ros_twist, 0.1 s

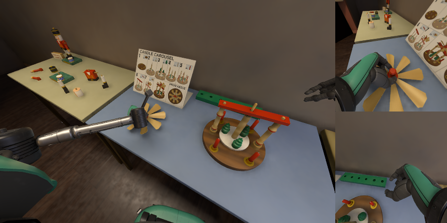R 578 -367 251, 23 52 -82, 91 -42 -1, 17, tips 15 24 124, 15 69 125, 7 43 74, -10 40 66, -22 39 59. L 529 272 51, 57 -15 -81, -25 -97 0, 9, tips 15 -29 124, 15 -61 126, 6 -44 70, -9 -40 62, -21 -40 56. Base. Head 15 41. Camera 126 21 539, 66 19 -72, 25 -97 -3

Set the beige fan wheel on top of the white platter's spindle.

right_twist: {linear: {x: 0.000, y: 0.000, z: 0.000}, angular: {x: 0.00, y: 0.00, z: 0.00}}
right_gripper: {position: 0.017}
right_thumb: {thumb_x: 0.000, thumb_y: 0.000, thumb_z: 0.000}
right_index: {index_x: 0.000, index_y: 0.000, index_z: 0.000}
right_middle: {middle_x: 0.000, middle_y: 0.000, middle_z: 0.000}
right_ring: {ring_x: 0.000, ring_y: 0.000, ring_z: 0.000}
right_little: {little_x: 0.000, little_y: 0.000, little_z: 0.000}
left_twist: {linear: {x: 0.002, y: -0.090, z: 0.182}, angular: {x: -0.01, y: 0.00, z: -0.43}}
left_gripper: {position: 0.000}
left_thumb: {thumb_x: 0.000, thumb_y: 0.000, thumb_z: 0.000}
left_index: {index_x: 0.000, index_y: 0.000, index_z: 0.000}
left_middle: {middle_x: 0.000, middle_y: -0.001, middle_z: -0.017}
left_ring: {ring_x: -0.009, ring_y: 0.000, ring_z: -0.027}
left_little: {little_x: -0.004, little_y: 0.002, little_z: -0.015}
cmd_vel: {linear: {x: 0.000, y: 0.000}, angular: {z: 0.00}}
head: {pan: 0.00, tilt: 0.00}
